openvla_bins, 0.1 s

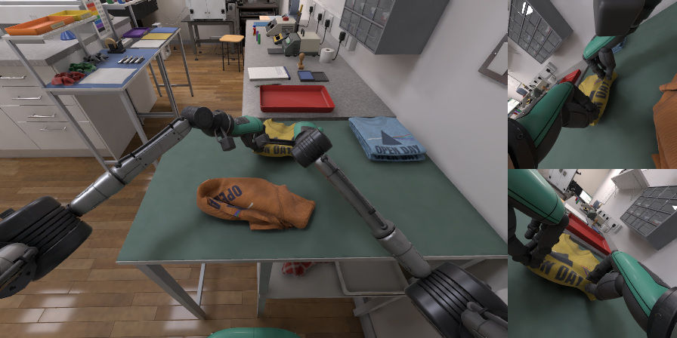R 133 -65 622, 8 38 92, 19 -91 36, 0, tips 14 36 125, 20 51 126, 4 52 126, -13 47 122, -27 49 109. L 16 -63 620, 27 54 80, -81 58 -12, 0, tips 14 -44 124, 21 -50 125, 1 -51 127, -13 -47 121, -28 -49 109. Base. Head 0 42. Camera 1353, 0 -69 -72

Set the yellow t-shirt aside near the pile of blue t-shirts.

128 123 125 130 128 128 0 128 128 128 128 128 128 128 128 128 128 128 128 128 128 128 128 123 125 129 130 126 0 128 128 128 128 128 128 128 128 128 128 128 128 128 128 128 128 128 128 128 128
